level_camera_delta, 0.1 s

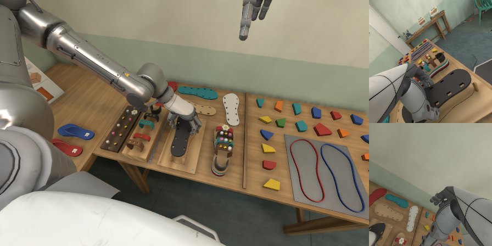R 139 140 399, 0 100 0, 41 0 91, 104, tips 9 -10 133, 25 112 135, 7 113 135, -11 113 131. L -4 500 363, 2 100 -1, -97 2 25, 59, tips 12 -12 134, 25 -85 136, 7 -90 135, -11 -46 60. Base. Head 24 52. Camera 578, 0 79 62, 100 0 0

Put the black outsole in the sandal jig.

R500500500500500500500 L501511501498500501485t497490499i500504499m500504500r500501501 B500500500
